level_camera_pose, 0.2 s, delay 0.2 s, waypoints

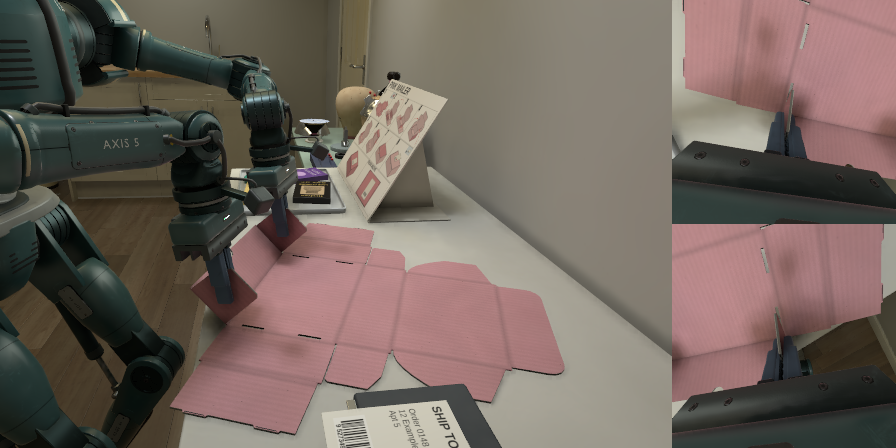R -136 325 528, 16 99 -4, -22 0 -97, 2. L -83 327 752, 15 99 -4, -21 -1 -98, 2. Base. Camera 1179, 1 39 92, 100 -3 0
R466581382516599496478500403002 L479582438515599496479499402002 B500500500

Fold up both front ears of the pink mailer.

R471585381473596504483500402000 L481585439472596505484501401000
